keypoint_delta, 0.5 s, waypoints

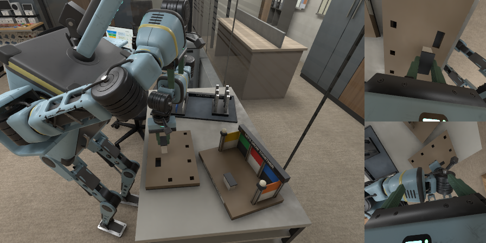R -19 311 632, 0 100 0, -26 0 -97, 110. L -78 594 586, 1 100 0, -99 1 -14, 29. Base. Camera 699, 0 63 77, 100 -1 0

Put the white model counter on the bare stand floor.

R500500501500500499501500499 L476520453528500503472500493 B499500500
